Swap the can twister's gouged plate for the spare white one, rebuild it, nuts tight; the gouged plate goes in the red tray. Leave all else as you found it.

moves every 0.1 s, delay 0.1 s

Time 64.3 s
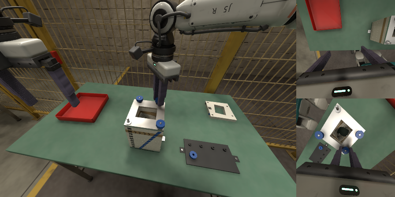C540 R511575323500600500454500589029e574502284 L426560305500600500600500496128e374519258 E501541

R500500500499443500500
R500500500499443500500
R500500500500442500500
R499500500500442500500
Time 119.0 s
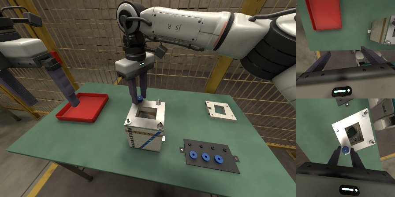C540 R491575327500600500427500431040e557517294 L426560305500600500600500496128e374519258 E501541

R500500500500557500500
R500499500500557500500
R500500500500558500500
R500500500501558500500
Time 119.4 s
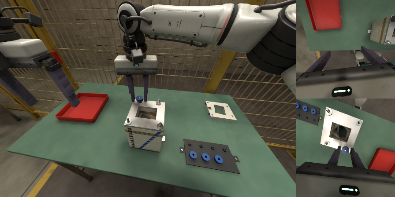C540 R491575327500600500401500511040e557513292 L426560305500600500600500496128e374519258 E501541

R500500499500557500500
R500499500500557500500
R500500500500558500500
R500500500500558500500
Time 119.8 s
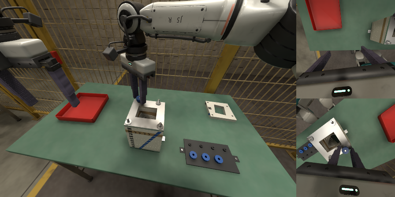C540 R491575327500600500445500583040e557510291 L426560305500600500600500496128e374519258 E501541

R500500500500553500475e495488493
R500500500500533500500
R500500500500512500500
hold
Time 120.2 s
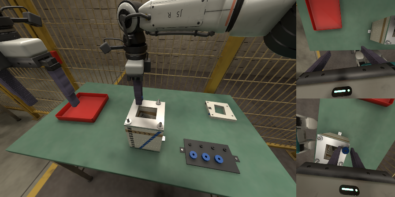C540 R491575327500600500504500600039e555505288 L426560305500600500600500496128e374519258 E501541

hold
hold
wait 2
R500500500500476500500
R500500500500452500500
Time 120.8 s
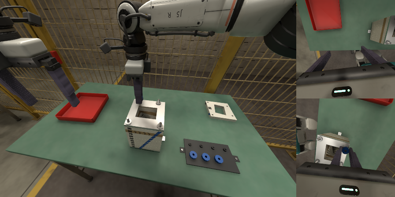C540 R491575327500600500500500600028e555505288 L426560305500600500600500496128e374519258 E501541

R500500500500443500500
R500500500500442500500
R500500501500442500500
R500500501500442500500
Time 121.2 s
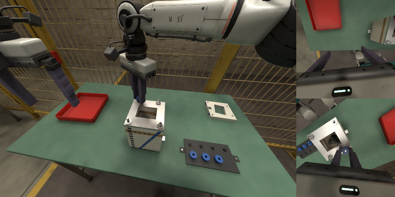C540 R491575327500600500432500573028e557509290 L426560305500600500600500496128e374519258 E501541

R500500501500443500500
R499500501500443500500
R499500501500442500500
R499500501500442500500
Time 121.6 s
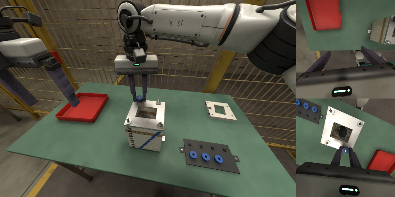C540 R491575327500600500401500484028e558514292 L426560305500600500600500496128e374519258 E501541

R499500501500442500500
R499500501500442500500
R498500501500443500500
R498500501500443500500
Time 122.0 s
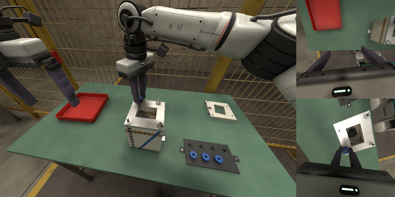C540 R491575327500600500448500414028e558517294 L426560305500600500600500496128e374519258 E501541

R498500501500442500500
R498500500500442501500
R498500500500442501500e500502501
R498500500500442500500
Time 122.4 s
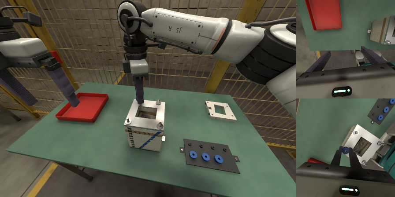C540 R491575327500600500532500405028e558520295 L426560305500600500600500496128e374519258 E501541

R498500500500442500500
R498500499500442500500
R498500499499442500500
R498500499499442500500
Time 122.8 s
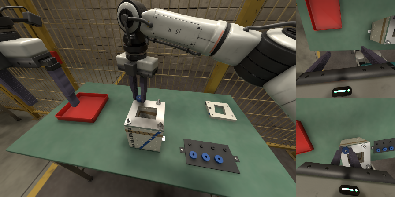C540 R491575327500600501593500463028e558522295 L426560305500600500600500496128e374519258 E501541

R498500499499442500500
R499500499500442500500
R499500499500442500500
R499500499500446500512
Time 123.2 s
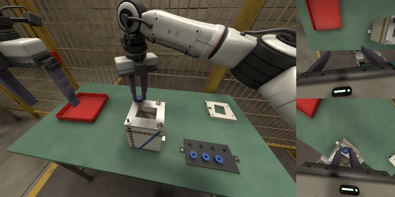C540 R491575327500600500588500548028e557524296 L426560305500600500600500496128e374519258 E501541

R499500499500467500500
R500500499499488500500
hold
hold
